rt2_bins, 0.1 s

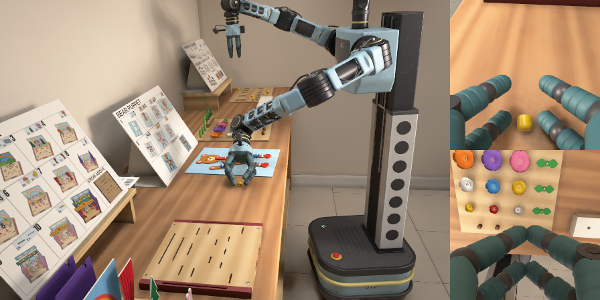R 540 -226 1125, -3 0 -100, -9 -100 0, 0, tips 19 -5 130, 19 8 131, -19 7 130, -19 -7 130. L 553 424 812, 10 83 -54, 99 -12 0, 23, tips 19 19 131, 19 -20 131, -19 -20 131, -19 20 131. Base. Camera 549 1512 1343, 4 -93 -37, -100 -1 -7

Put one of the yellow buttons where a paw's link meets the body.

0 128 128 128 128 128 128 255 128 128 128 128 128 128 128 128 128 128 128 128 128 128 128 130 127 128 203 128 128 128 128 128 128 128 128 128 128 128 128 128 128 128
